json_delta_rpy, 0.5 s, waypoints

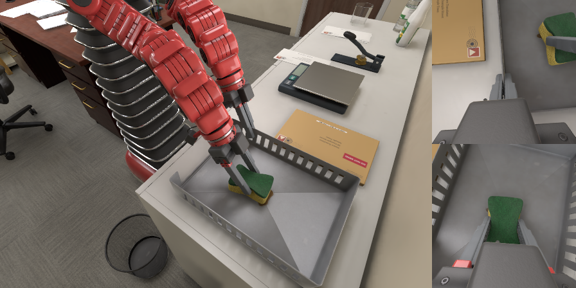R 720 -272 885, 52 9 -85, 16 -99 0, 45. L 646 -145 896, 50 -4 -87, 0 -100 5, 3. Camera 831 -538 1335, -41 52 -75, 80 60 -2

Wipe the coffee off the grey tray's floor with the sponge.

{"right": {"position": {"x": -0.3, "y": 9.9, "z": -9.2}, "rotation": {"roll": -0.1, "pitch": -0.4, "yaw": 1.0}, "grip": 0.55}, "left": {"position": {"x": -0.2, "y": -0.2, "z": -0.1}, "grip": 0.00}}
